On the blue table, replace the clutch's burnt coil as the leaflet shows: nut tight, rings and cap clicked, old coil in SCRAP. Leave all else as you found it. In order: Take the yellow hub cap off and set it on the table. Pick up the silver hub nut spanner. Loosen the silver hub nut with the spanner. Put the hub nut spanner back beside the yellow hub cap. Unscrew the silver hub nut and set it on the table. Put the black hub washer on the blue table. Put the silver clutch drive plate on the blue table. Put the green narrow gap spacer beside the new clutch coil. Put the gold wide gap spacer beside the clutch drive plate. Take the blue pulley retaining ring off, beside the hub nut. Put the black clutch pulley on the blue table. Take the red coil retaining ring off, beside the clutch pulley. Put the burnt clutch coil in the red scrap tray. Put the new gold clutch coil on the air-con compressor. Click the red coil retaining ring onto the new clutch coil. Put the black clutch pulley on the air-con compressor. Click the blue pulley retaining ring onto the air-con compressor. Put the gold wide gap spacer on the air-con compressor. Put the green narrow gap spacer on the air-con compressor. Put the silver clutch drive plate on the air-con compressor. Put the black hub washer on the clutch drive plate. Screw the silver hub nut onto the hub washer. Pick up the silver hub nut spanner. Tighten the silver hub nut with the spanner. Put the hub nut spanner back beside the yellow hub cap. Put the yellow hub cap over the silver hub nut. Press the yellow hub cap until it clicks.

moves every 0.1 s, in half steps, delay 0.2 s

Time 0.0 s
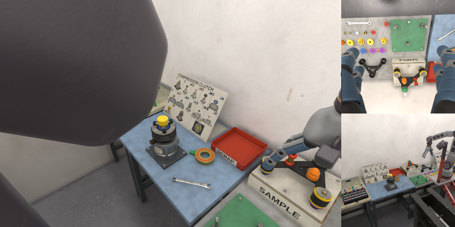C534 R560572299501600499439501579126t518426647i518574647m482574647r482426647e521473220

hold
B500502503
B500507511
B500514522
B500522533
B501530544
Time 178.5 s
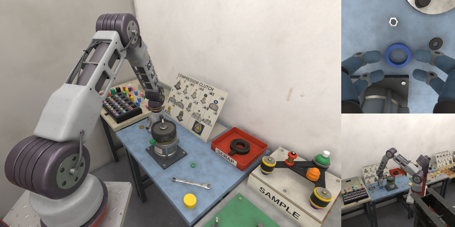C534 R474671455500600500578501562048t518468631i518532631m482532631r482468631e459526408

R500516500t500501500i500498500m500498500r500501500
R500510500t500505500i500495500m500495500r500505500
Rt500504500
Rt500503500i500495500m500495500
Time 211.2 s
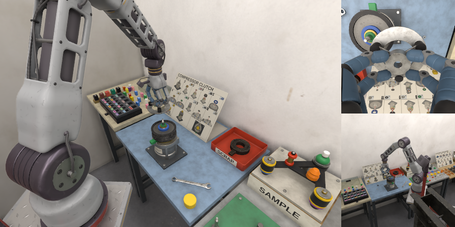C534 R481611435500600500438500578025t518479631i518520631m482520631r482480631e451486369

R512528460
R505534483
R501528494
R500516500
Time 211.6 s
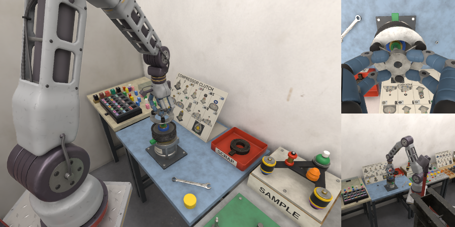C534 R485614421499600500438500578025t518479631i518520631m482520631r482480631e452484362

hold
R500498500
hold
hold
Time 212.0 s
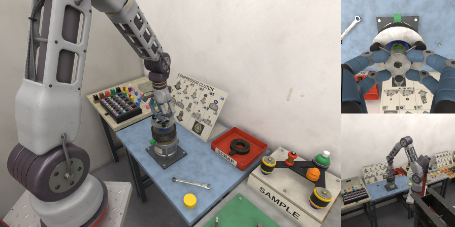C534 R485618420500600500438500578025t518479631i518520631m482520631r482480631e454485364

R500504502
R502512502
R502520502
R500526500
R500530500
R500530500
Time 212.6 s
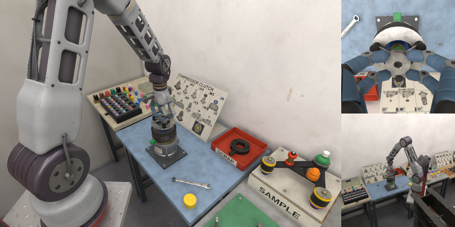C534 R485621421500600500438500578025t518479631i518520631m482520631r482480631e455486366

R500524500
R500516500
hold
hold
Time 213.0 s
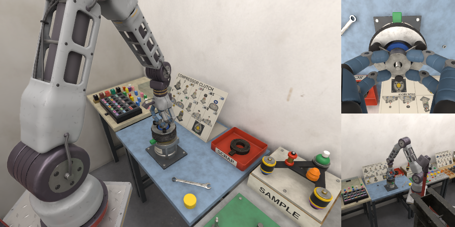C534 R485628421499600500438500578025t518479631i518521631m482520631r482480631e457489370

R500506502t500510494i500484492m500484492r500516492
Rt500504498i500494498m500494498r500506498
R502504500t500499500i500500501m500500501r500500501
Ri500501500m500501500r500499500
Rt500499500i500502500m500502500
Rt500498500r500498500
R500502500t500496500i500504500m500504500r500497500
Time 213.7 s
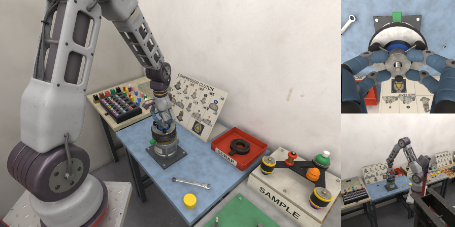C534 R485628421500600500438500578026t518478630i518521631m482520631r482480631e457489370

Rt500495500i500505500m500504500r500496500
Rt500497500m500504500r500496500
Ri500501500
R500498500t500501501
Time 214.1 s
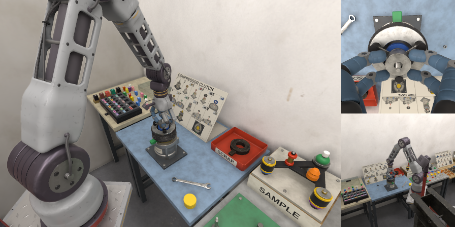C534 R485628421500600500438500578034t518474630i518525631m482524631r482477631e457489371

R500490500
R500480500t500501500
R500466502
R499456506t500502500i500498500m500498500r500502500
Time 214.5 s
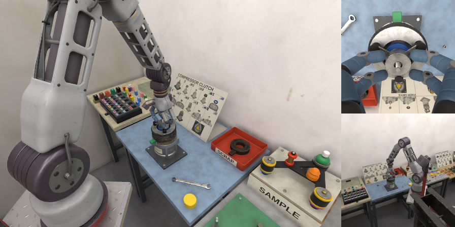C534 R485628421499600500438500578036t518474631i518526631m482526631r482474631e457489370

R497458524t500501500i500497499m500497499r500503499
R495470546t500506498i500490496m500491496r500510496
R494488574500500500500t500502500i500498500m500498500r500502500
R492498594t500503499i500495499m500495499r500505499
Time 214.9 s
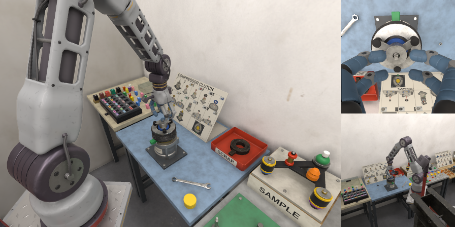C534 R485620423500600500438500578033t518475631i518525631m482525631r482476631e454486366

R490514606t500499501i500503502m500502502r500497502
R489530608i500502501
R491556598r500497501
R494576582
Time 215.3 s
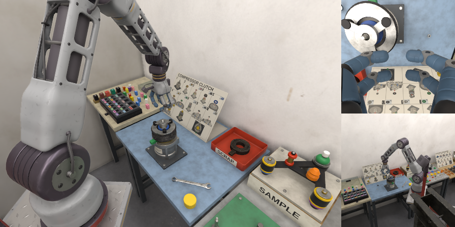C534 R483619441500600499438500578024t518479630i518520630m482520630r482481630e454492377

R496594562
R497604548
R496608540
R497606536
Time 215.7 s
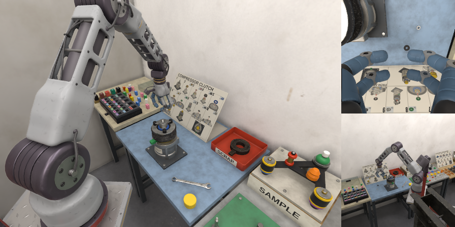C534 R482634458500600499438501578028t518478631i518522631m482522631r482478631e457506393

R499596528
R498582520
R500560510
R501538504
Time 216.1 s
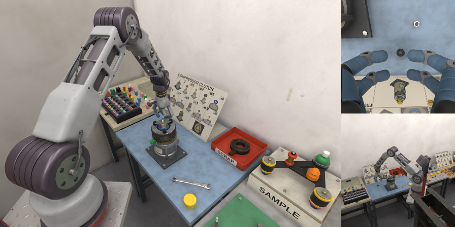C534 R481656466500600499438500578028t518478631i518522631m482522631r482478631e460523405

R500518502
hold
hold
hold
